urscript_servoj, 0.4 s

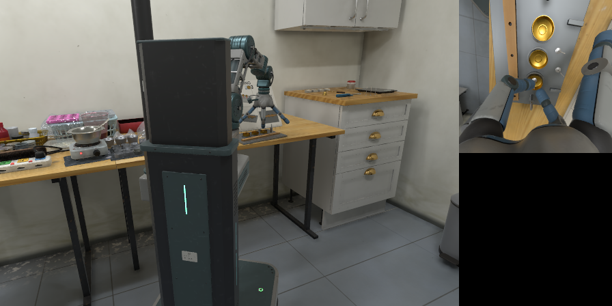R joints -2 16 26 94 0 60 -21, 629 -92 58, 0 0 -100, 99 12 0, 9, tips 0 -14 158, 124 0 138, 0 14 157, -124 0 138. Torso joints 450. Base. Camera -870 -289 391, 92 24 -31, 24 -97 -2
servoj([-0.0344, 0.2729, 0.4553, 1.6352, -0.0009, 1.0493, -0.3585])
rq_move(240)
set_thumb([0.000, -0.014, 0.158])
set_index([0.124, 0.000, 0.138])
set_middle([0.000, 0.014, 0.157])
set_ring([-0.124, 0.000, 0.138])
set_torso([0.450])
set_base([0.000, 0.000, 0.0000])

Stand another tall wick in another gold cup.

servoj([-0.0400, 0.2000, 0.4566, 1.5631, -0.0019, 1.1182, -0.5262])
rq_move(237)
set_thumb([0.000, -0.015, 0.158])
set_middle([0.000, 0.015, 0.158])
set_base([0.000, 0.000, -0.0002])
